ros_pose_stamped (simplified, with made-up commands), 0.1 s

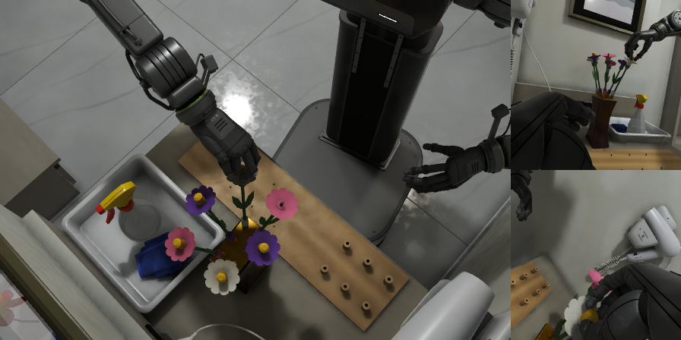R 432 -46 1094, 22 18 -96, 6 98 20, 10, tips 14 31 103, 19 55 104, 3 53 102, -8 34 55, -18 33 50. L 196 200 925, 15 -87 -47, -91 6 -40, 81, tips 13 11 103, 17 -89 104, 3 -90 106, -11 -90 102, -24 -88 86. Base. Camera 687 201 1912, -29 -25 -92, -52 85 -6
right_pose: {position: {x: 0.4322, y: -0.0462, z: 1.0935}, orientation: {x: 0.039, y: 0.989, z: 0.097, w: 0.107}}
right_gripper: {position: 0.0104}
right_thumb: {thumb_x: 0.0140, thumb_y: 0.0306, thumb_z: 0.1032}
right_index: {index_x: 0.0194, index_y: 0.0546, index_z: 0.1040}
right_middle: {middle_x: 0.0028, middle_y: 0.0527, middle_z: 0.1022}
right_ring: {ring_x: -0.0082, ring_y: 0.0337, ring_z: 0.0554}
right_little: {little_x: -0.0179, little_y: 0.0328, little_z: 0.0501}
left_pose: {position: {x: 0.1963, y: 0.2002, z: 0.9252}, orientation: {x: 0.508, y: -0.690, z: 0.461, w: 0.232}}
left_gripper: {position: 0.0806}
left_thumb: {thumb_x: 0.0125, thumb_y: 0.0106, thumb_z: 0.1029}
left_index: {index_x: 0.0174, index_y: -0.0890, index_z: 0.1043}
left_middle: {middle_x: 0.0029, middle_y: -0.0900, middle_z: 0.1055}
left_ring: {ring_x: -0.0108, ring_y: -0.0897, ring_z: 0.1025}
left_little: {little_x: -0.0235, little_y: -0.0880, little_z: 0.0857}
base: {forward: 0.0000, left: 0.0000, turn_left: 0.000}

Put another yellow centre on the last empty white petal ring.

right_pose: {position: {x: 0.4255, y: -0.0505, z: 1.1119}, orientation: {x: 0.038, y: 0.989, z: 0.097, w: 0.107}}
right_gripper: {position: 0.0146}
right_thumb: {thumb_x: 0.0140, thumb_y: 0.0292, thumb_z: 0.1033}
right_index: {index_x: 0.0194, index_y: 0.0576, index_z: 0.1040}
right_middle: {middle_x: 0.0028, middle_y: 0.0557, middle_z: 0.1022}
right_ring: {ring_x: -0.0082, ring_y: 0.0337, ring_z: 0.0558}
right_little: {little_x: -0.0173, little_y: 0.0328, little_z: 0.0503}
left_pose: {position: {x: 0.1964, y: 0.2001, z: 0.9252}, orientation: {x: 0.508, y: -0.689, z: 0.461, w: 0.232}}
left_thumb: {thumb_x: 0.0126, thumb_y: 0.0113, thumb_z: 0.1028}
left_index: {index_x: 0.0173, index_y: -0.0892, index_z: 0.1042}
left_middle: {middle_x: 0.0029, middle_y: -0.0902, middle_z: 0.1055}
left_little: {little_x: -0.0236, little_y: -0.0879, little_z: 0.0859}
base: {forward: -0.0002, left: -0.0002, turn_left: 0.000}
